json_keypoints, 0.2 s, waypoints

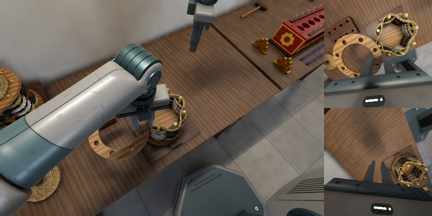R 644 20 248, 0 0 -100, -82 58 0, 22. L 465 298 192, 0 1 -100, -21 -98 -1, 31. Base. Camera 267 362 701, 39 -24 -89, -45 -89 5
{"right": {"points": [643.9, 20.5, 367.8, 661.5, 8.2, 247.8, 627.0, 32.6, 247.7]}, "left": {"points": [465.0, 297.2, 311.6, 460.1, 273.2, 191.5, 470.7, 322.9, 191.8]}, "base": [0.0, 0.0, 0.000]}

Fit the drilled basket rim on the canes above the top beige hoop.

{"right": {"points": [643.8, 19.7, 368.1, 661.7, 7.6, 248.2, 627.2, 32.0, 248.0]}, "left": {"points": [474.2, 226.2, 321.6, 472.1, 216.6, 201.6, 476.5, 236.4, 201.7]}}
